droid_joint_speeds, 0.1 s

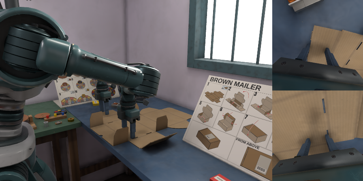R joints 70 6 -101 81 72 -74 70, 414 35 15, 0 0 -100, 15 -99 0, 51. L joints 71 66 -103 96 81 -59 41, 416 362 14, 1 -6 -100, 15 -99 6, 51. Torso joints 443. Base. Camera 29 -802 451, 44 86 -25, 89 -46 -2

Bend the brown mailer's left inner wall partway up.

[0.00, 0.01, 0.00, 0.02, 0.00, 0.00, 0.01, 0.54, 0.06, 0.15, 0.11, 0.10, 0.22, -0.03, -0.17, 0.54, 0.000, 0.000, 0.000, 0.00]
